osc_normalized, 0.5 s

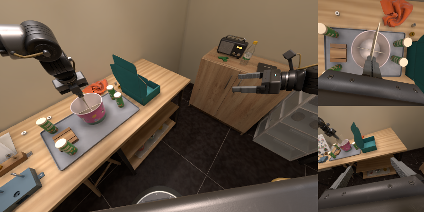R 480 -392 311, 59 67 -44, 72 -69 -8, 110. L 603 324 213, 26 16 -95, 53 -85 0, 1. Base. Camera 128 -11 618, 65 -8 -75, -13 -99 0

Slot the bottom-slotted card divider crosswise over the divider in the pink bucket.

[0.000, 0.000, 0.000, 0.000, 0.000, 0.000, -1.00, -0.002, -0.025, -0.183, 0.014, -0.001, 0.002, 0.99, 0.000, 0.000, 0.000]
